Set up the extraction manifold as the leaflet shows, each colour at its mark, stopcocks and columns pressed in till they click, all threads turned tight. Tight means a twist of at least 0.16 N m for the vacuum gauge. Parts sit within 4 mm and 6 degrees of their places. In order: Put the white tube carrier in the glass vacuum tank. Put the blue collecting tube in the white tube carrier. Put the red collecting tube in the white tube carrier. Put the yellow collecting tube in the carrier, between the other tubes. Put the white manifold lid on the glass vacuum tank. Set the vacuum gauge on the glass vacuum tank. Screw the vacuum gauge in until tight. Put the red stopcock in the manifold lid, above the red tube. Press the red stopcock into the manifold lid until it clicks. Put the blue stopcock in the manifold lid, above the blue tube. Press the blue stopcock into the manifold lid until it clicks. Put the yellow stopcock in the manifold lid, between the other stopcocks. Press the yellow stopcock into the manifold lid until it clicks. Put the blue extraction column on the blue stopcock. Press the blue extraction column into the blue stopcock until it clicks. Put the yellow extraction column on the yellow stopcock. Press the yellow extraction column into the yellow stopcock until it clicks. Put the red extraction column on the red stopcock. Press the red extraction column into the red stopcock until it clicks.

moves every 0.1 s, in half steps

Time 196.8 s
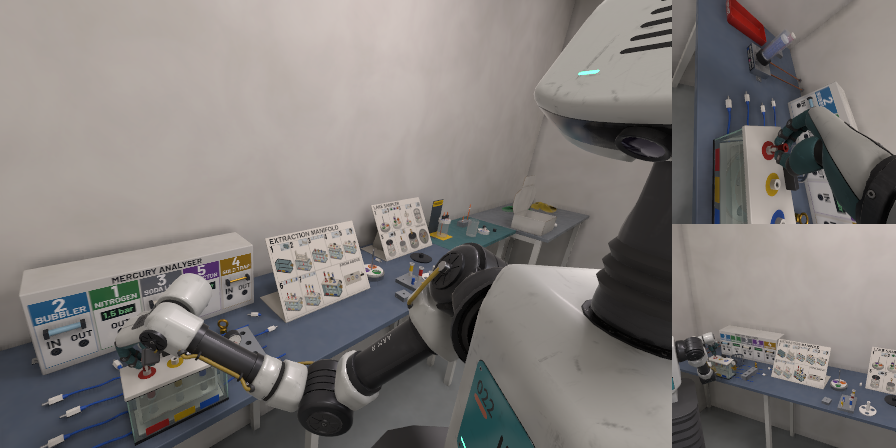C518 R406628380493596527400493498006t515537624i524557625m506559624r490543556l478542551e502617354

R502498498500492500500
R504500499500484500500
R504498499500486500500
Rt501507499i499496499m500496499
Rt500502500i500499500m500499500
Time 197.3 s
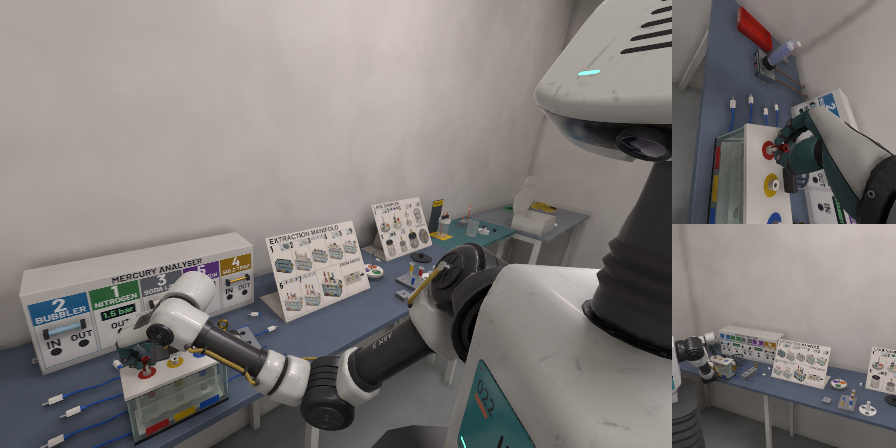C518 R406628381491596526401493490006t514537624i524557625m506559625r490543556l478542551e503617357

R502496498t500499500i500501500m500501500
R502494498t500497500i500503500m500503500
R502490498t500496500i500505500m500504500
R500474498
R494460499t500497500i500503500m500501500r500498502l500499502
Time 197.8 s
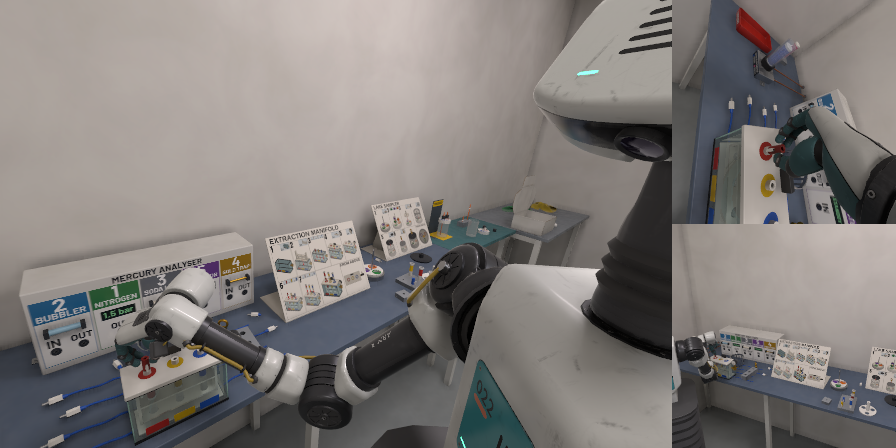C518 R405625381491596526401494491015t514533624i524562625m506564625r490543556l478542551e502617357

R481464497t501497500i500502500r500499504l500499503
R471480495r500498507l501498506
R477498496m500501500l500499504
R492510499t500499500r500500504l500500503
R504516499r500500502l500500502
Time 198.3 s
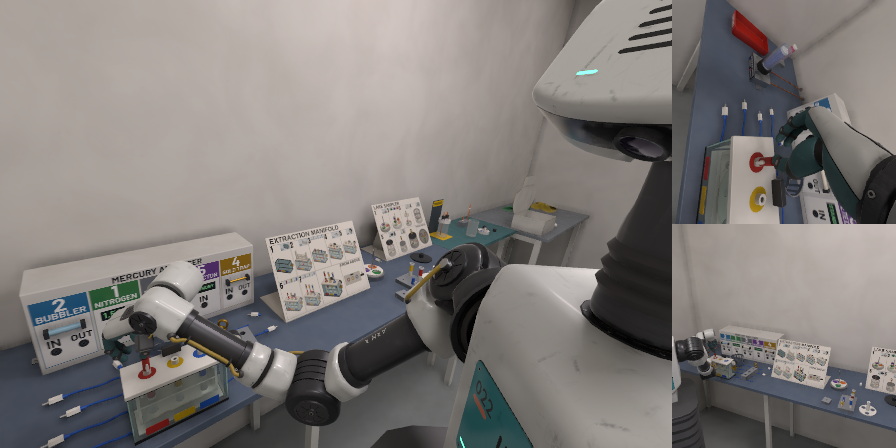C518 R400624380491596526401494490019t514531624i524564625m506564625r490541563l478540557e497613355

R506516499r500500502
R504522497
R502528498t502497501r500499501l501500501
R502534500r500499501
R502538500t505495502
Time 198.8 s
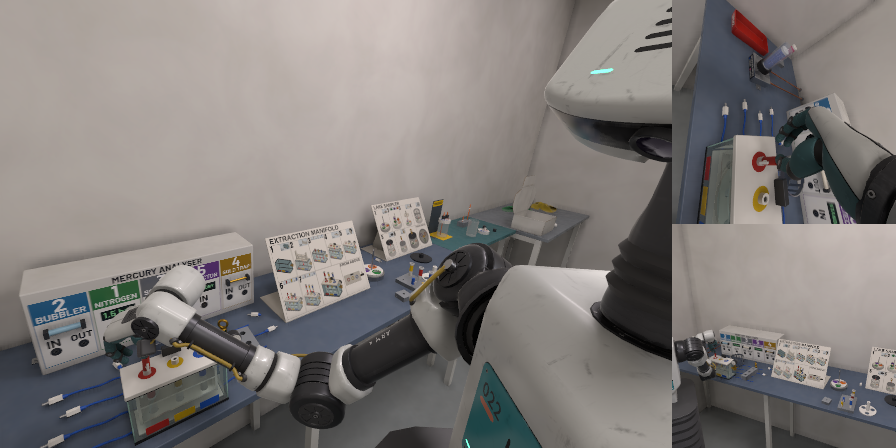C518 R401625380490596527401492491016t511533623i524564625m506564625r490540565l479540559e498614355

R502540502t507494502l500499501
hold
R500538502t509492503
Rt510492503
Rt511491503
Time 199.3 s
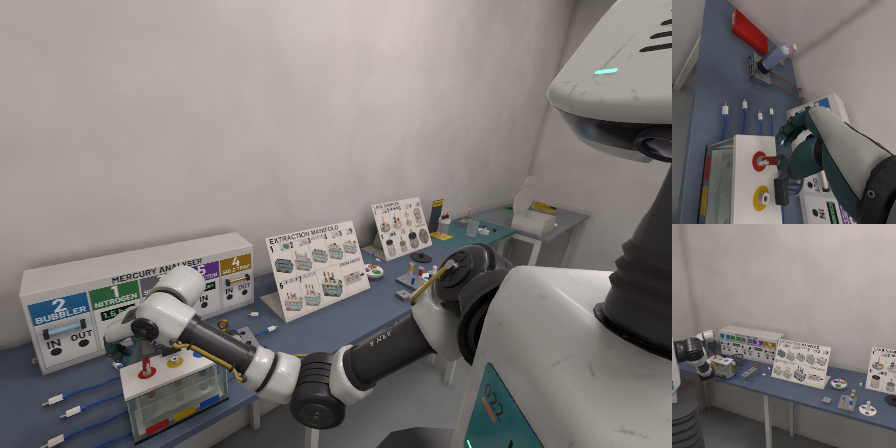C518 R401625380490596528401493491016t511533623i524564625m506564625r490540566l478539560e498614355

R502540502t512491503
R502544500t512490503
R502546500t513489503
Rt514489503
Rt515488503
hold
Rt516487503
R502544500t517487503
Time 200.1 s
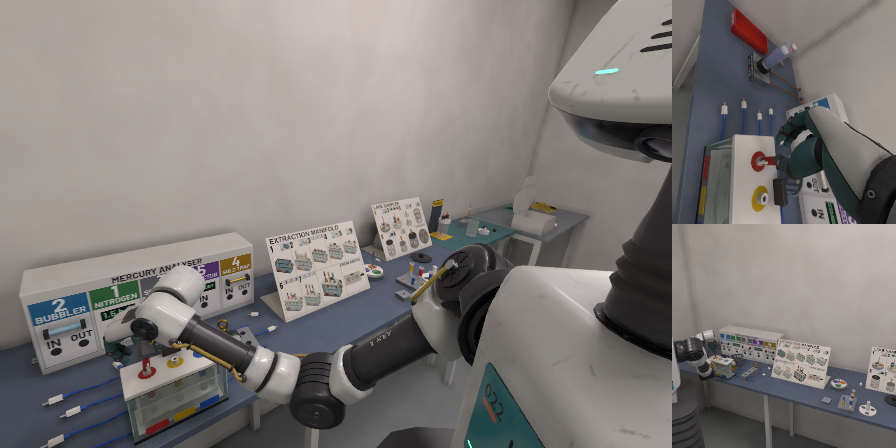C518 R401624380490595528401492491017t512532623i524564625m506564625r490540566l478539560e498614355

R502530500t517487503
R502512500t517487503
R502496498t517487502
R508486497
R521490495t510490501
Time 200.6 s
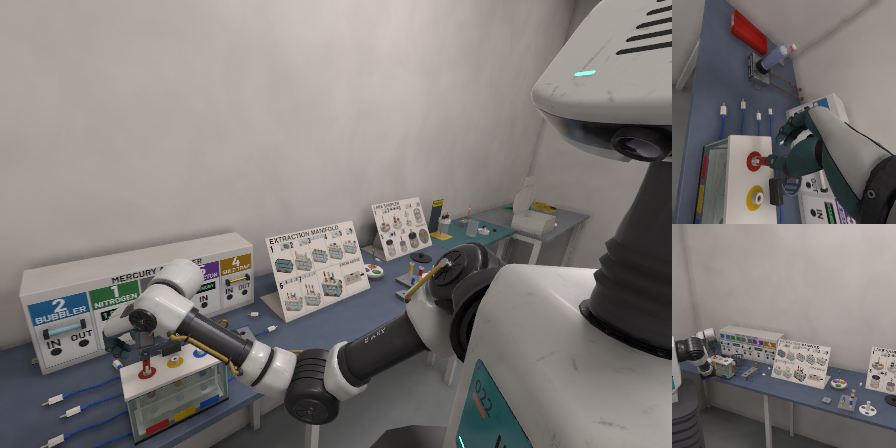C518 R401622381491596527401494490023t524526625i524564625m506564625r490540566l478539560e497613356

R534498495t506492501
R534518495
R526534496t496501501i500495500m500496500
R516538497t492502500
R510536498t494500501i500495500m500496500
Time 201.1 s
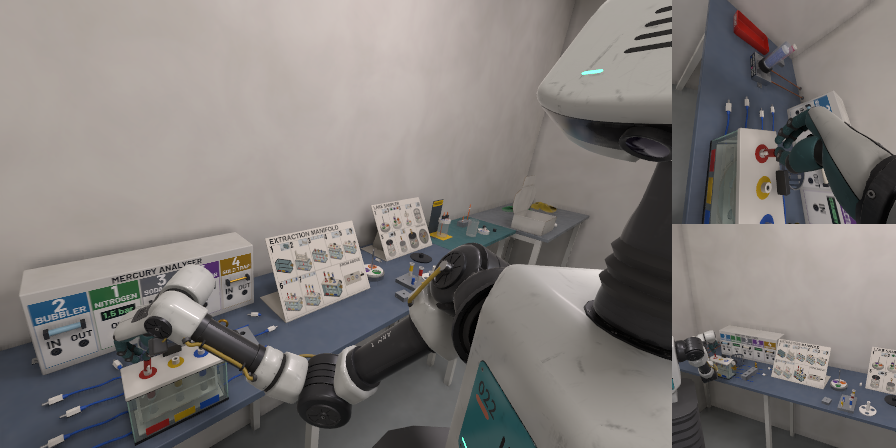C518 R405625381490596527401492490002t515543622i524559625m506561625r490540566l478539560e502616357

R506528499t499497502i500495500m500496500
R506526499t501490503i500495500m500496500
Ri500495500m500496500
Ri500495500m500495500
R502522500m500495500
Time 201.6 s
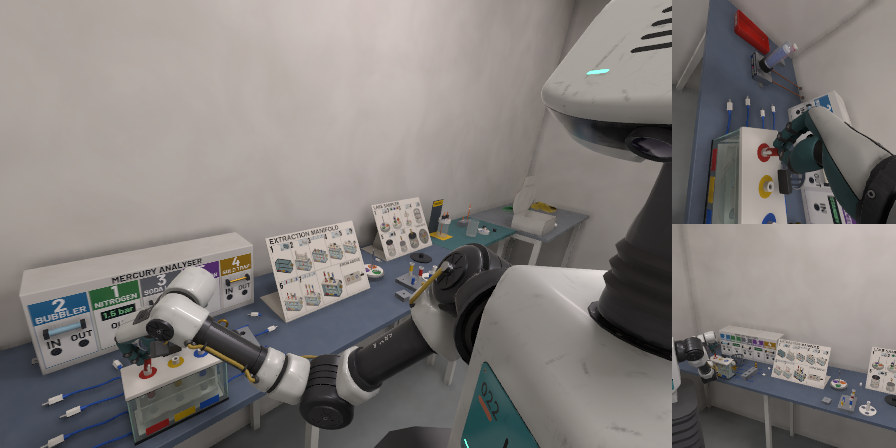C518 R406625380490596527401492490000t512545621i524552626m506555626r490540566l478539560e502617357

Rm500495500
R504520499t503493503i499498499m500499499
R504516499t503497502i499497499m500498498r500500499l501501498
Ri499497499r500500497
R504516499l501500497
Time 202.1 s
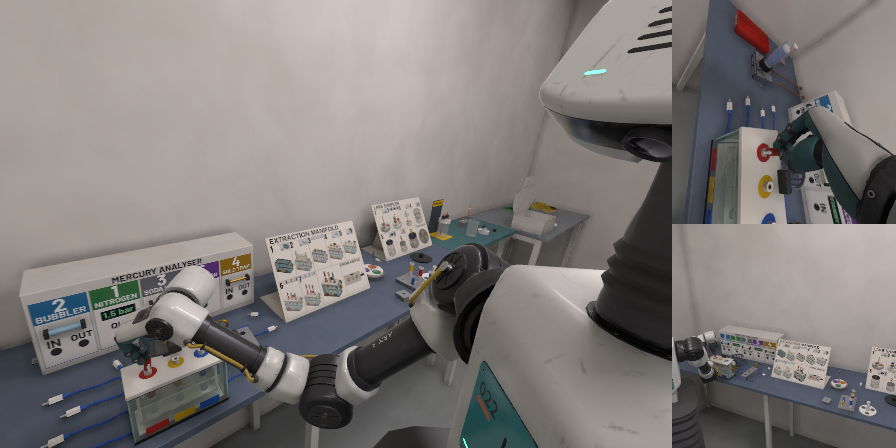C518 R406625381490596527401492490000t512546621i524551625m506554625r490540564l479540558e502616357

Rr500500497l500500498
Rl500500498
Rr500501498l500501498
hold
Rr500501499
Rr500501499
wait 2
R504514499
R504512499
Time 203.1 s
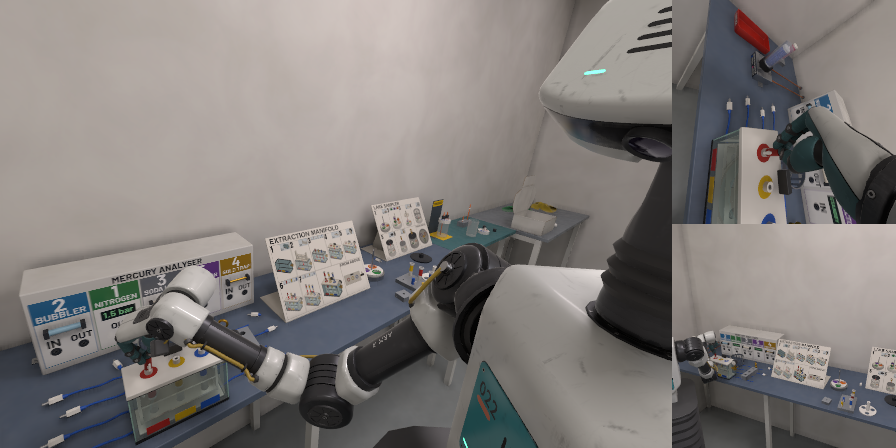C518 R406625381490596527401493490000t512546621i524550625m506554625r490541560l479540555e502616357

hold
hold
hold
hold
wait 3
R504498497
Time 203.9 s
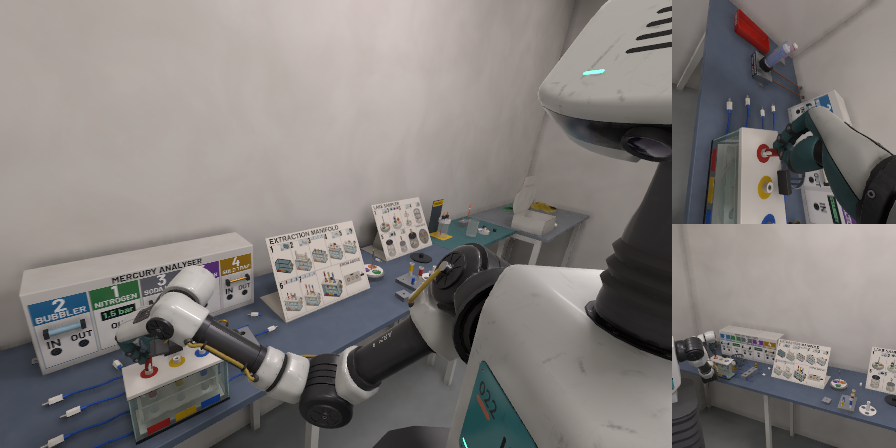C518 R406625381490596527401493491000t512546621i524550625m506554625r490541560l479540555e502616357

R504482497
R504470497t503497501
R504462497t502500500i499497499m500497499l500500499
R504472497t501502500i499497499r499501498
Rt502504499m500497499l500501498
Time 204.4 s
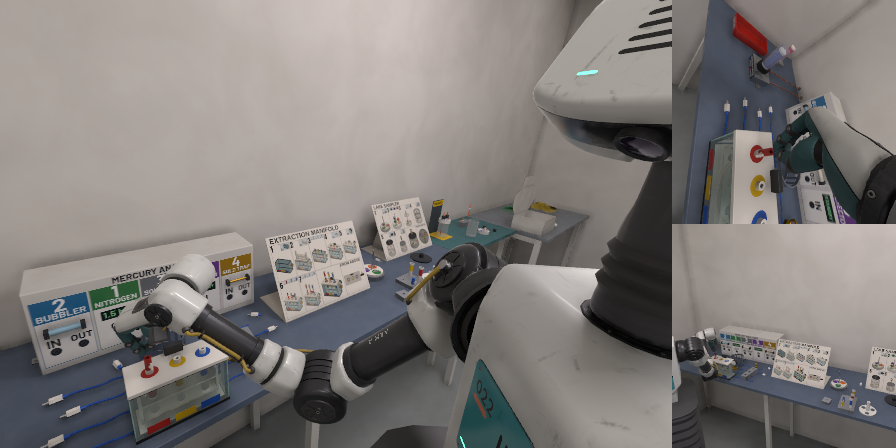C518 R406619381491596526401494491000t514542623i523549625m506552624r490542559l478541554e500615358

Rt502505498i499496498m499497498r500501498
Rt502506498m499496498r500501498l500501498
hold
Rr500500498
Rt501498501i500499500m501500500r500500499l500500499
Rr500500501l501499501
Ri499499500r500499502l501499502
Rm500499500r500499503l501499503
Rt501500500
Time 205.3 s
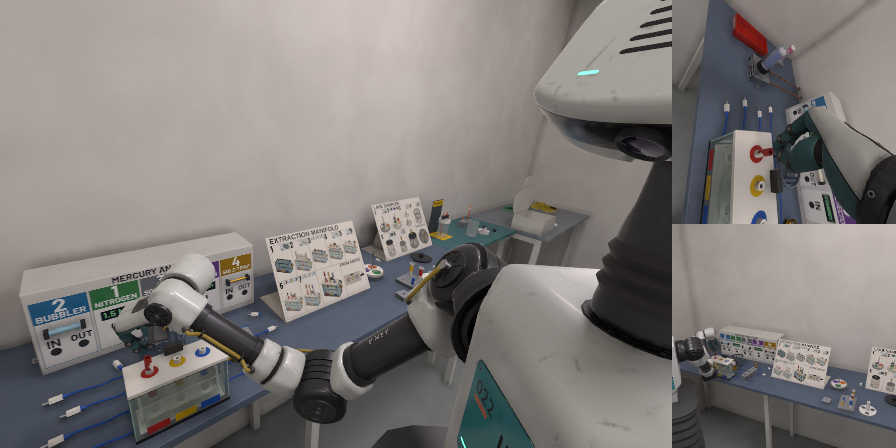C518 R406619381491596526401494491000t514542623i523550625m507552625r490542558l479541553e500615358

R502498498502496500500t501499500i500500499m499500500r500500502
R504500497504488499500t501494501i501507500m500506500r500500502l501499502
R504500499506480497500t501488501i502514500m500512500l501498503
R504502499506474497500t500487501i500515500m500513500r500500502l501498503
R504502499508470497500r500500502
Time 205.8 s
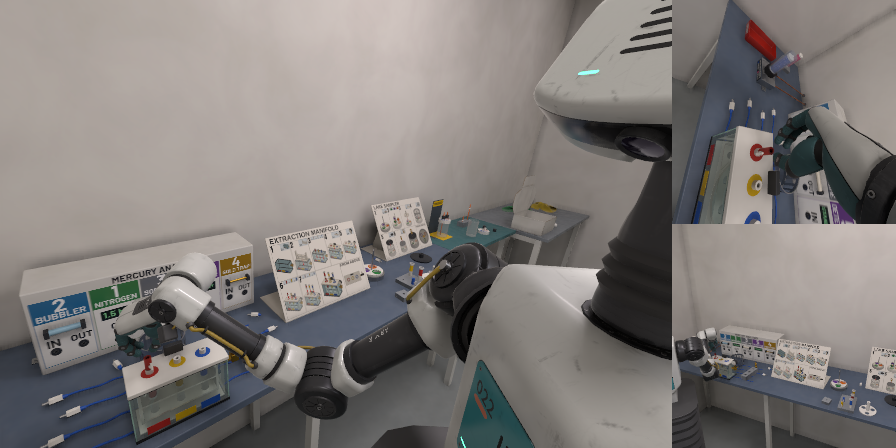C518 R406620381489595528403496478016t515531624i525562625m506563625r490542562l479539557e501614360

R506504499508468497500t500496500r500500502l500500502
R506502499508472497500r500500502
R504502499506476497500r500500502
R504504497504484499500l500501501
R502512498502492500500r500499501
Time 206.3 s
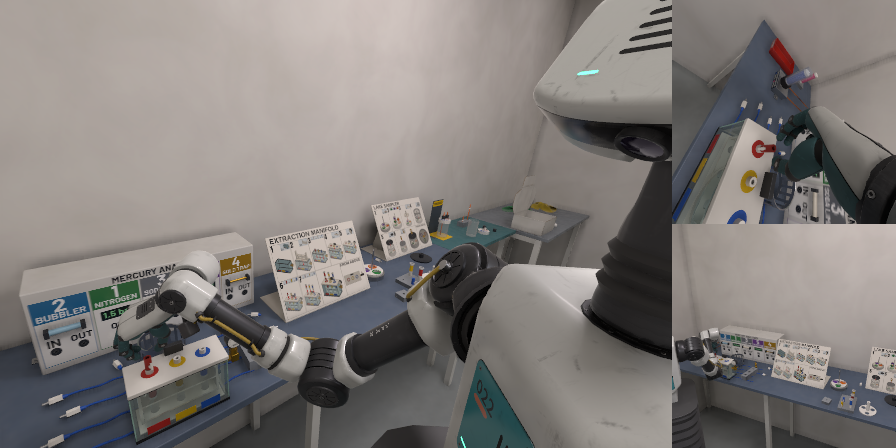C518 R407622382485594531410500456024t515527624i524566625m506567625r490541565l479539559e502614365

R502518498
R502518498r500499501
R504516497
R502512498
R502510498t500504500i500497500m500496500
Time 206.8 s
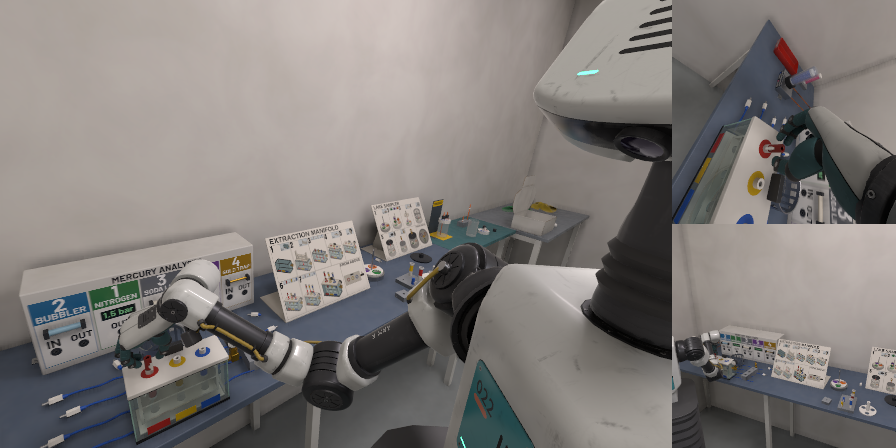C518 R407627381485594531411500455024t515527624i524566625m506567625r490540566l479539559e504615364

R502506498
Rt500504500i500497500m500496500
Rt500503500i500497500m500496500
Rt500503500i500497500m500496500
Rt500503500i500497500m500496500
